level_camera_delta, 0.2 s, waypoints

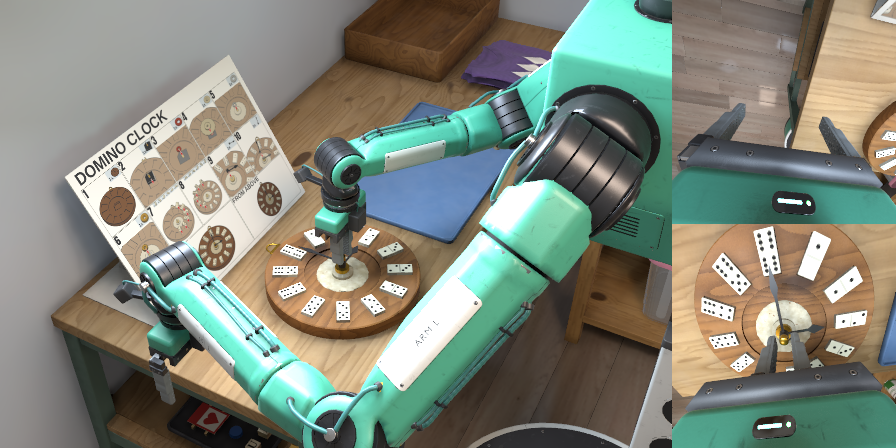R -10 1077 1212, 0 100 -1, 49 0 87, 21. L -247 1034 894, 0 100 0, 49 0 87, 110. Base. Camera 1155, -1 64 77, 100 2 0

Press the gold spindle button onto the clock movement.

R501475501 L500500500500500500500 B500500500
